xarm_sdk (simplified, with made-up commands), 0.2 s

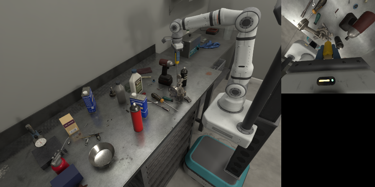R 468 60 311, -6 -2 -100, 77 -63 -3, 25. Base. Camera -59 950 853, 56 -53 -64, -74 -67 -10
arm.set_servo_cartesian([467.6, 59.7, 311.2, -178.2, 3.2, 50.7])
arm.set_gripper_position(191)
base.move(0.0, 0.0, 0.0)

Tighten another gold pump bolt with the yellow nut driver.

arm.set_servo_cartesian([468.3, 60.0, 313.6, -179.7, 3.5, 25.9])
arm.set_gripper_position(116)
